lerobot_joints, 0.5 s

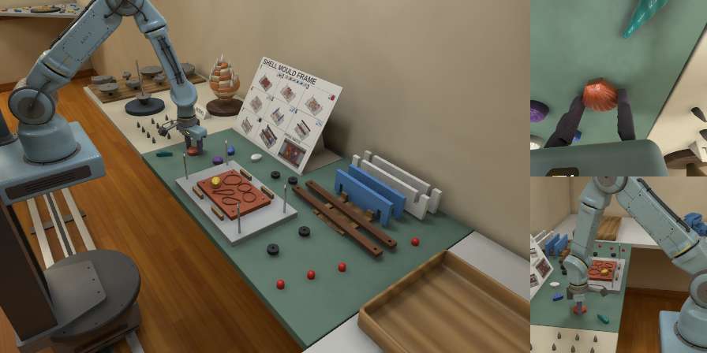R joints 16 43 -2 121 1 20 -43, 472 -127 19, -1 1 -100, -27 96 2, 49. Torso joints 510. Base. Camera 13 -1243 657, 48 68 -55, 82 -58 0
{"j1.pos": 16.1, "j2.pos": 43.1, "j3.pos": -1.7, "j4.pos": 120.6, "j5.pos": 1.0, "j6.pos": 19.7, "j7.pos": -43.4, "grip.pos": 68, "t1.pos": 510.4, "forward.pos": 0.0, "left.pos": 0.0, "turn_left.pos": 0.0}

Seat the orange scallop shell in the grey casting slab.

{"j1.pos": 16.9, "j2.pos": 39.8, "j3.pos": -2.1, "j4.pos": 120.2, "j5.pos": -0.6, "j6.pos": 24.1, "j7.pos": -44.7, "grip.pos": 54, "t1.pos": 510.5, "forward.pos": 0.0, "left.pos": 0.0, "turn_left.pos": 0.0}
